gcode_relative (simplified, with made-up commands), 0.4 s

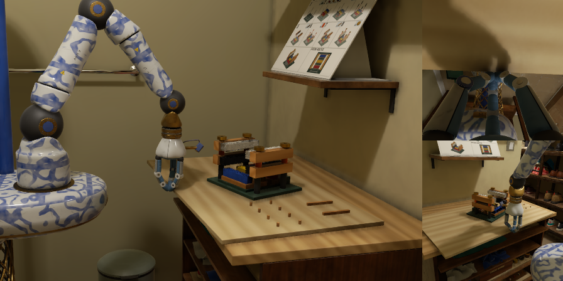R 413 24 19, -2 0 -100, -39 -92 1, 0, tips 0 -3 145, 3 7 147, -7 5 147. Base. Camera 150 -1385 445, 26 95 -20, 97 -26 3

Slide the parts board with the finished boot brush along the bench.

G91 G1 X30.3 Y3.6 Z0.3 A0.0 B0.0 C0.0 S23.0
M100 (base) -0.3 0.0 0.0
